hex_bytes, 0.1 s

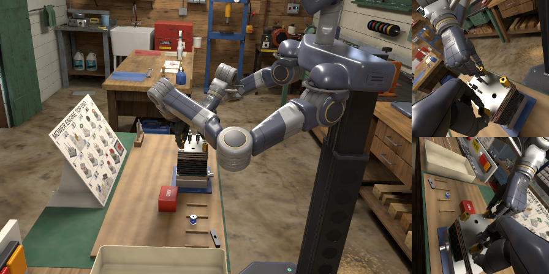R 26 523 1204, 0 100 -1, -70 0 -71, 4, tips 14 33 124, 16 61 125, 7 43 68, -10 40 60, -21 40 54. L -56 523 1119, 0 100 0, -40 0 -92, 5, tips 16 -32 124, 16 -60 125, 6 -44 68, -10 -40 61, -21 -40 55. Base. Camera 722, 2 41 91, 100 -6 0

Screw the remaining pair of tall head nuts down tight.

8048058007FB808678EF57FE7E18027FE8248028008008008008008008008008008087FC7FE7FB80E67AED580481E8088007E1807800800800800800800800800800800800800
